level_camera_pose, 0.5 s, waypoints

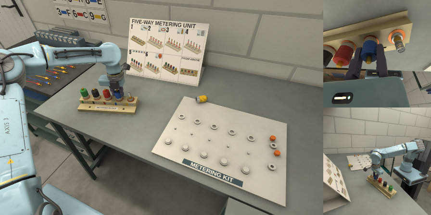R -213 524 630, 0 100 0, 99 0 -14, 28. Base. Camera 599, -4 70 71, 100 5 0
R447631408500600500599500486028 B500500500

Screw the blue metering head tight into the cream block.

R445631405500600500566500424020
